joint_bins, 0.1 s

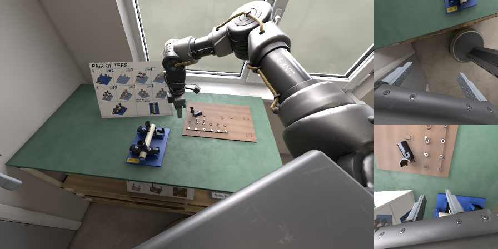R joints 102 19 -123 81 -63 16 74, 596 -212 135, 0 0 -100, -98 20 0, 48. L joints 136 42 -120 127 -73 28 -69, 420 291 334, 0 0 -100, -87 -50 0, 110. Torso joints 765. Base. Camera 119 -32 655, 57 -27 -77, -43 -90 0

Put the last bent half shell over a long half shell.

127 131 122 115 130 134 107 111 128 128 128 128 128 128 128 255 128 128 128 128
